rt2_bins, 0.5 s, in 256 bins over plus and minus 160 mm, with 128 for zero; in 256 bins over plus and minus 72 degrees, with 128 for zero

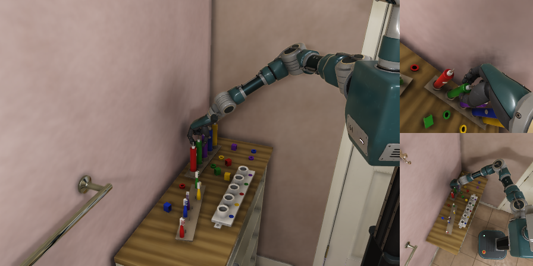R 523 -491 985, 0 1 -100, 97 -26 0, 24, tips 15 27 124, 23 67 125, 6 66 125, -10 40 66, -22 39 60. Base. Camera 489 792 1703, 2 -89 -46, -100 -3 1

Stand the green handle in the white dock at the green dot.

0 128 128 128 128 128 128 196 128 126 128 128 122 129 128 130 128 128 128 128 128 128 128 128 128 128
